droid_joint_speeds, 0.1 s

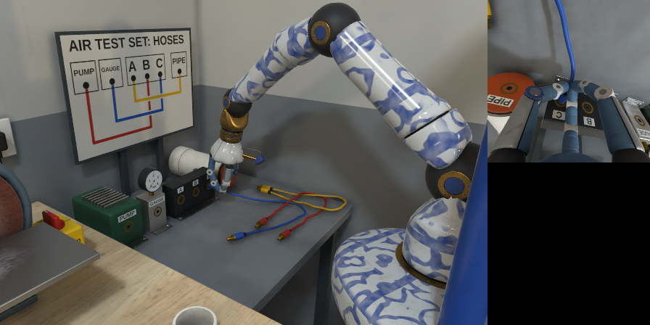R joints -19 44 -6 86 11 39 -97, 618 159 56, 19 10 -98, -24 97 5, 1, tips 0 -9 146, 10 6 146, 1 6 145. Torso joints 521. Base. Camera -264 607 506, 80 -48 -36, -51 -86 1

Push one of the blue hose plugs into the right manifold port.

[0.02, -0.15, 0.02, 0.28, 0.00, -0.14, -0.04, 0.65, 0.000, 0.000, 0.000, 0.000, 0.000, 0.000, 0.000, 0.000, 0.000, 0.000, 0.000, 0.000, 0.00]
